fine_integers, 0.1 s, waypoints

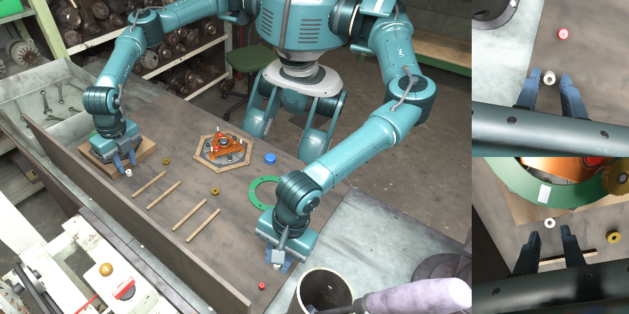R 612 -228 60, -1 -1 -100, -99 14 1, 29. L 639 240 35, 16 -1 -99, -7 -100 0, 28. Base. Camera 933 313 650, -60 -36 -71, -52 86 0
61198,-22830,5992,20481,-23684,2,2855,63936,23970,3496,31276,-1133,2505,2794,0,0,0

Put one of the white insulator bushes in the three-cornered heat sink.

61191,-22832,6078,20482,-23686,2,2855,63942,23978,3207,31283,-1124,2525,2794,-15,-4,-1
